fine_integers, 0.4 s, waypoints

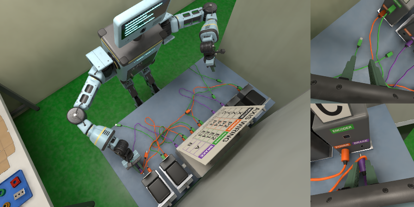R 628 -458 54, 69 1 -73, 2 -100 0, 16. L 448 378 172, 34 24 -91, 58 -82 0, 31. Base. Camera 808 -385 1198, -37 23 -90, 64 77 -7
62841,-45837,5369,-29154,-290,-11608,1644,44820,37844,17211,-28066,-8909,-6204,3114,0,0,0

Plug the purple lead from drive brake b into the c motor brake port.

62849,-45849,5370,-29170,-273,-11598,866,44832,37857,17174,-28119,-8790,-6210,3114,-10,23,0
